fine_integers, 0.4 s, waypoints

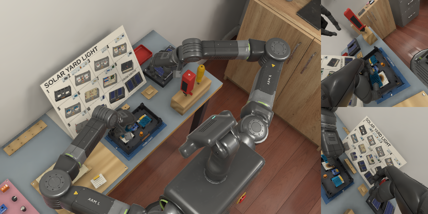R 444 -258 1035, 0 0 -100, 92 38 0, 13, tips 15 33 125, 24 61 126, 6 61 125, -10 40 66, -21 40 59. L 413 -34 904, 0 12 -99, 0 99 12, 14, tips 17 -26 107, 17 -66 108, 6 -44 63, -10 -41 57, -22 -41 51. Base. Camera -116 462 2347, 30 -41 -86, -73 -68 6
44440,-25814,103456,-17441,-26104,-13,1317,1468,3281,12455,2389,6089,12559,608,6107,12511,-989,4047,6600,-2107,3958,5933,41262,-3417,90353,34,31322,1821,1447,1717,-2591,10671,1728,-6643,10784,629,-4434,6328,-978,-4072,5655,-2163,-4130,5147,0,0,0

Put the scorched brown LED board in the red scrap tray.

43828,-16464,99035,-19562,-24526,10,1359,1453,3287,12457,2390,6166,12560,610,6071,12511,-992,4049,6541,-2081,3961,5936,44980,5156,91734,39,31354,1848,0,1700,-3063,10427,1836,-5945,10520,629,-4512,6259,-977,-4265,5571,-2080,-4063,5184,17,-12,0
